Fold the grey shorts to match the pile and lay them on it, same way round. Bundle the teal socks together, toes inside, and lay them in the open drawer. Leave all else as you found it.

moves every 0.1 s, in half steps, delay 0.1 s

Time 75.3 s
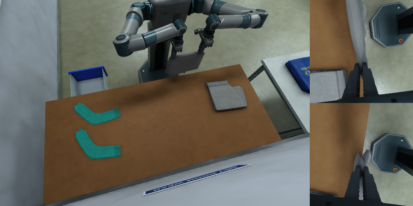C567 R539731435500600500476500597008e459672408 L590731447500600500476500597007e670673473

hold
hold
B501505500
B503513499
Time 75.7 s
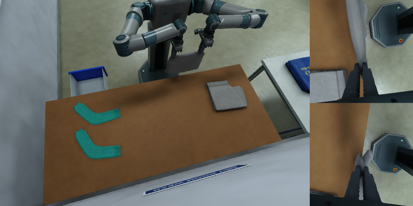C567 R539731435500600500476500597008e460672408 L590731447500600500476500597007e671673473

L503498503 B505523497
B507532497
B509541496
B510548495
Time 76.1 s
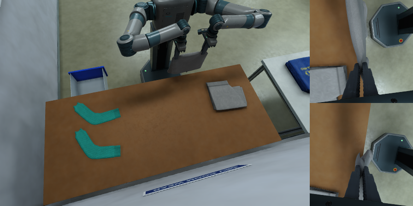C567 R552731435501600500476500597008e472672409 L603731447500600500477500597007e684673472

B511554495
B512559495
B514562494
B514564493
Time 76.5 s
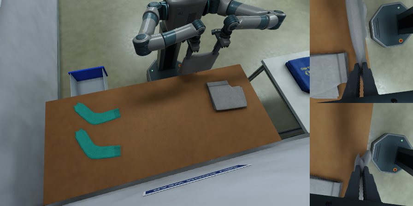C567 R576731436500600500478500598008e496672411 L628730447500600500479500598007e709673470

B514566494
B514566494
B514563494
B513560494
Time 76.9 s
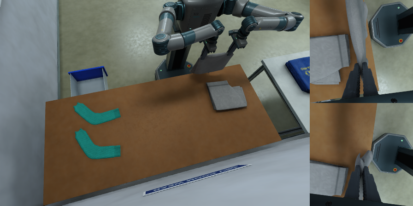C567 R601731436500600500480500598008e523672413 L653731446500600500480500598007e737673468

B512556495
B511550495
B509542496
B507535497
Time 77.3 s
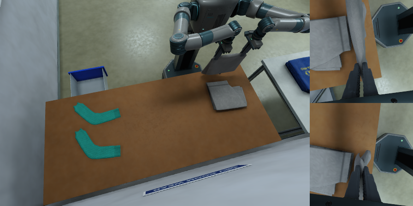C567 R624731435500600500481500598008e544672413 L676731445500600500482500598007e758673465

B506526497
B504517498
B502508499
hold
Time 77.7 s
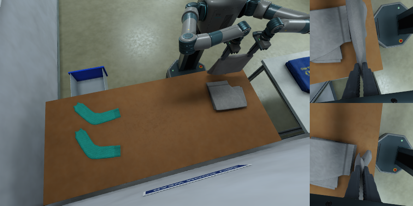C567 R634731435500600500482500598008e551672414 L686731444500600500483500598007e766673464

hold
hold
hold
hold
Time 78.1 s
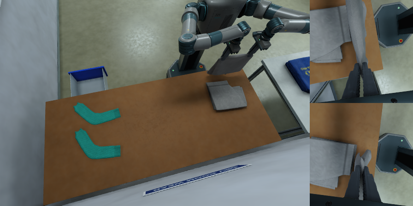C567 R633731435500600500482500598008e551672414 L685730444500600500483500598007e766673464

hold
hold
hold
hold
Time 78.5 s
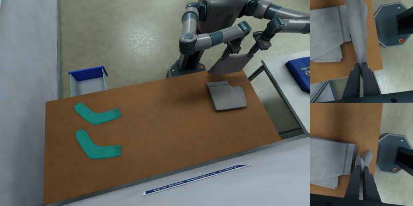C567 R633731435500600500482500598008e552672414 L685731444500600500483500598007e766673464

hold
hold
hold
hold
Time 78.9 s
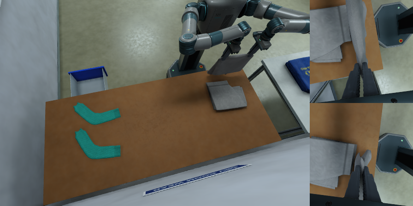C567 R633731435500600500482500598008e552672414 L685731444500600500483500598007e766673464

hold
hold
hold
hold
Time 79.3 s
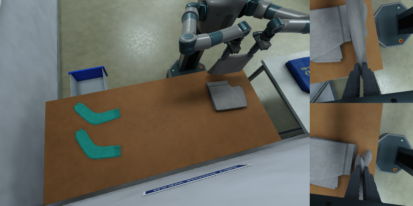C567 R633731435500600500482500598008e552672414 L685731444500600500483500598007e766673464

hold
hold
hold
hold
hold
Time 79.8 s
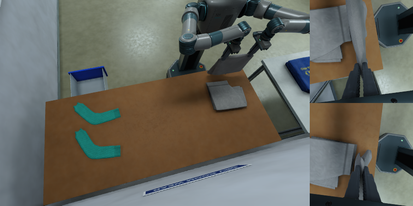C567 R633731435500600500482500598008e552672414 L685731444500600500483500598007e766673464

hold
R499504494 L499504494
R499512486 L499514486
R498526474 L498526474
R498536466502500501500 L500538465502500500500
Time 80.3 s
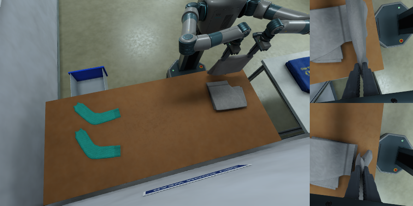C567 R633734432500600500482500598008e551674413 L685734441500600501483499598007e766675463

R500548457504500501500 L500548457504500501500
R502556448504500501500 L502556448504500501500
R503564442504500501500 L505562441504500501500
R506568435504500501500 L506568435504500501500
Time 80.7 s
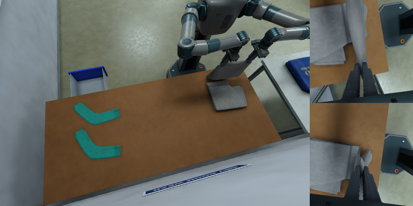C567 R634743423499600504482496598008e550682412 L685743432499600504483496598007e765682460

R507572431507500503500 L509572430506500501500
R510574428509500502500 L510574428509500502500
R512574427509500502500 L512574427511500502500
R512576426509500502500 L514574427509500502500e479546478
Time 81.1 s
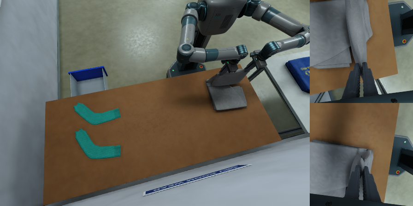C567 R635754412498600509482491598008e552691411 L687754421498600509483491598007e762691457

R512574426511500504500e531546493 L514574427509500502500e471544474
R512572426511500504500 L514572427509500502500e469542472
R512570427509500502500 L512570427509500502500
R512570429509500502500 L512570427509500502500
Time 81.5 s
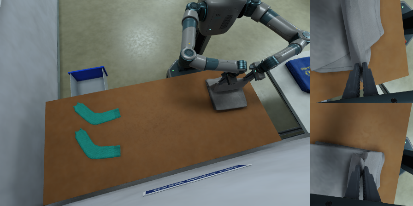C567 R638769398496599517482483597008e558699409 L690769407496599516483483597007e757698452

R511568430509500502500 L512568429509500504500
R511564430509500502500 L512564429511500504500
R511562434509500502500 L511562434511500502500
R512558436509500502500 L510558436509500502500
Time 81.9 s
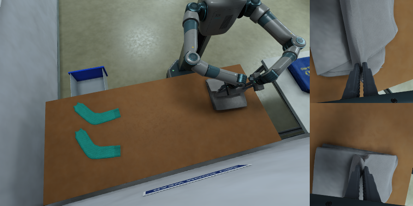C567 R640779387495597522483477596008e566706409 L692779396494597523483477596007e749706447

R511554440509500502500 L509554440506500501500
R510548444507500503500 L510548444506500501500
R509542449505500503500 L508542447504500501500e434520470
R509534451502500501500 L509534449504500501500
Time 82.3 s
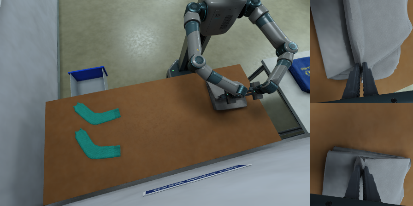C567 R642788377493596528483472594008e578711409 L693788386493596528484472594007e739711442

R508526455502500501500 L508526453
R507520459502500501500 L507520457502500500500
R506514464502500501500 L506514464502500500500
R505510470 L505510470
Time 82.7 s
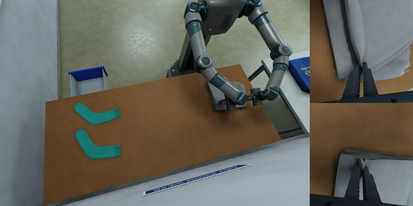C567 R643792370493595530483469594008e589714410 L695792379493595530484469594008e729713438

R503506477 L505506476
R502504483 L502504483
R500502490 L502502489
L501502496
